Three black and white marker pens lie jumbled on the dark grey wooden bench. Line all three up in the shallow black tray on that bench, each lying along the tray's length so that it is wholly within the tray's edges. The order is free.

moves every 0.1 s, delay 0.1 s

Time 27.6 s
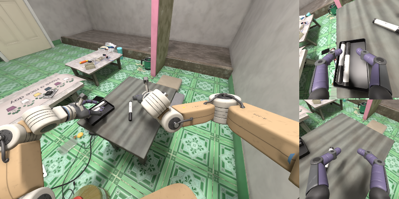C544 R497590352481559578597500523042t500471646i500529646e566569311 L436601342525559577583528452036t500526646i500474647e426592245

R543487524498494499500 L536492494497482493500
R542489524498494499500 L536493494498483492500
R539491523498495498500e489527478 L536495494499484493500
R536494520499496498500e486517485 L536497494499483493500
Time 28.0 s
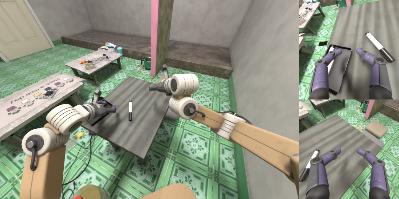C544 R515585363474563573594501533042t500471646i500529646e573584301 L451598341511561579595516474036t500527646i500474647e434597241

R527496515499497499500e487510491 L535499494499483492500
R514498508e490505496 L535500495499483492500
R504499502e495502499 L535501495500484493500
Re497500499 L534503495501487494500
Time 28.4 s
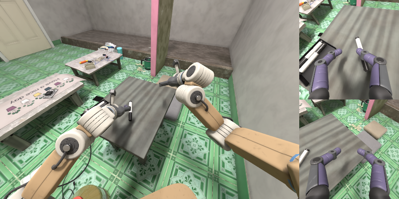C544 R524584368471564571593501537042t500471646i500529646e569589297 L466598338497562579600506499036t500527646i500474647e425591246

L529506495500491495500
L517503496500495497500
hold
hold
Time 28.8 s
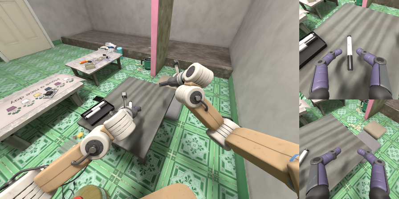C544 R524584368472564571593500536042t500471646i500529646e569588297 L475600337491561578599500512036t500527646i500474647e427584254

hold
hold
R499498498
R498497498
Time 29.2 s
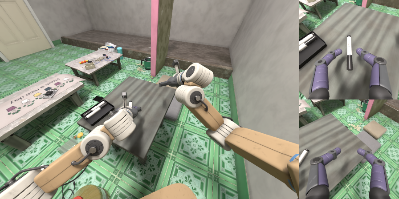C544 R524584368472564571593500536042t500471646i500529646e569588297 L475600337491561578599500511036t500527646i500474647e427584254

R498497498
hold
hold
L500500500
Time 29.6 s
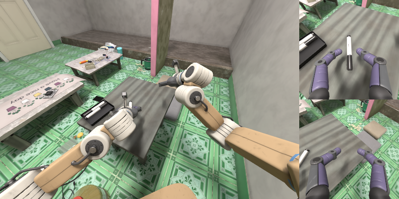C544 R524584368472564571593500536042t500471646i500529646e569588297 L475600337491561578599500511036t500527646i500474647e427584254

L499507505
L499515509t500495500i500506499
L498519510
L499519509t500495500i500506500
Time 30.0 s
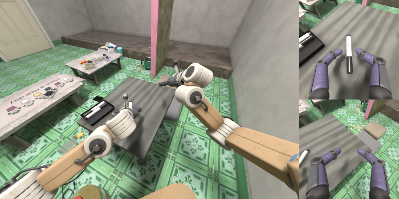C544 R524584368472564571593500536042t500471646i500529646e569588297 L475605340491562578599500511031t500524646i500476647e427584254

L499515506t500495500i500505500
L499510504t500495500i500505500
L499505501t500495500i500505500
L500501500t500495500i500505500
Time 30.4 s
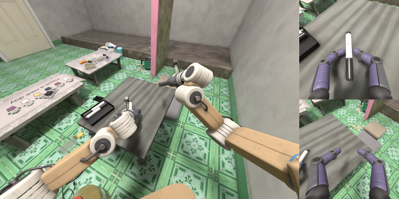C544 R524584368472564571593500536042t500471646i500529646e569588297 L474611343491561578599500511018t500518646i500483647e428584254

Lt500495500i500505500
L500499499t500499500i500501500
Lt500496498i500507497
Lt500492496i500514494
